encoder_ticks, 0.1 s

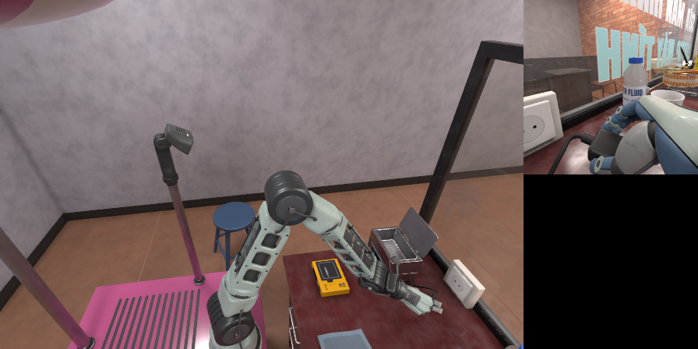R joints -17 20 -19 126 38 -33 34, 907 -119 79, 72 17 -68, 41 -89 21, 29, tips 13 16 105, 20 58 105, 7 58 105, -9 35 47, -18 35 43. Camera 353 -554 911, 6 84 -54, 99 -11 -5
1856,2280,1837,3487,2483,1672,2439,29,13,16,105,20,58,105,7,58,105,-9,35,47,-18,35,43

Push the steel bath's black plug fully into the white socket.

1921,2286,1881,3503,2284,1607,2532,14,18,58,85,17,37,97,4,38,96,-9,35,47,-18,34,43
